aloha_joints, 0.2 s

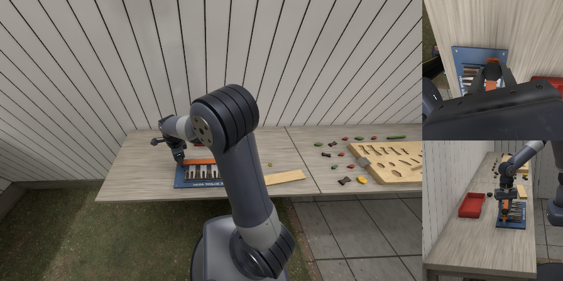R joints -39 37 85 0 58 -72, 423 293 88, 1 0 -100, 94 35 1, 38. Torso joints 499. Base. Camera 20 152 673, 66 -3 -75, -4 -100 0
[-0.679, 0.641, 1.483, -0.003, 1.011, -1.252, 0.35, 0.499, 0.000, 0.000, 0.000]

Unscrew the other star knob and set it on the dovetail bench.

[-0.676, 0.644, 1.476, 0.005, 1.023, -1.782, 0.00, 0.499, 0.000, 0.000, 0.000]
